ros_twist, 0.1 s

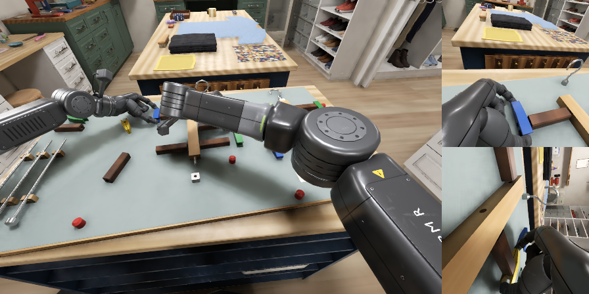R 625 73 29, 21 -67 -72, 96 30 0, 40, tips 15 10 124, 15 83 125, 6 45 63, -10 43 56, -22 42 51. L 633 318 28, 21 -67 -71, -96 -30 0, 39, tips 16 -10 124, 15 -83 125, 7 -45 63, -10 -43 56, -22 -42 51. Base. Camera 158 16 391, 69 11 -72, 14 -99 -2

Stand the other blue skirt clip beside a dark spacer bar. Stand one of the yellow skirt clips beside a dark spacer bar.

right_twist: {linear: {x: -0.006, y: -0.001, z: -0.005}, angular: {x: 0.07, y: 0.02, z: 0.00}}
right_gripper: {position: 0.024}
right_thumb: {thumb_x: 0.003, thumb_y: -0.082, thumb_z: 0.019}
right_index: {index_x: 0.004, index_y: 0.087, index_z: 0.018}
right_middle: {middle_x: 0.000, middle_y: 0.000, middle_z: 0.000}
right_ring: {ring_x: 0.000, ring_y: 0.000, ring_z: 0.000}
right_little: {little_x: 0.000, little_y: 0.000, little_z: 0.000}
left_twist: {linear: {x: 0.002, y: 0.003, z: 0.001}, angular: {x: 0.08, y: 0.02, z: 0.00}}
left_gripper: {position: 0.024}
left_thumb: {thumb_x: -0.010, thumb_y: 0.090, thumb_z: 0.020}
left_index: {index_x: -0.015, index_y: -0.099, index_z: 0.021}
left_middle: {middle_x: 0.000, middle_y: 0.000, middle_z: 0.000}
left_ring: {ring_x: 0.000, ring_y: 0.000, ring_z: 0.000}
left_little: {little_x: 0.000, little_y: 0.000, little_z: 0.000}
cmd_vel: {linear: {x: 0.000, y: 0.000}, angular: {z: 0.00}}
